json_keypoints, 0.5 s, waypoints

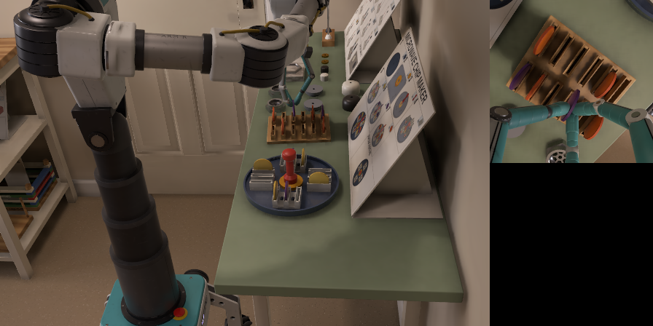R 440 222 942, 0 0 -100, -99 -11 0, 2, tips 0 -9 200, 5 4 199, -5 4 200. Base. Camera 498 -1119 1680, -13 81 -57, 99 9 -9
{"arm": {"points": [439.8, 221.2, 1062.1, 451.0, 223.0, 942.1, 429.5, 220.6, 942.0], "thumb": [0.0, -8.6, 199.6], "index": [5.3, 4.1, 199.3], "middle": [-4.8, 4.0, 199.7]}, "base": [0.0, 0.0, 0.000]}

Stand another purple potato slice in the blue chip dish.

{"arm": {"points": [474.2, 71.8, 1090.3, 481.5, 78.7, 970.3, 466.9, 65.0, 970.3], "thumb": [0.0, -2.1, 197.6], "index": [-1.4, -0.7, 196.5], "middle": [1.8, -2.0, 196.6]}}
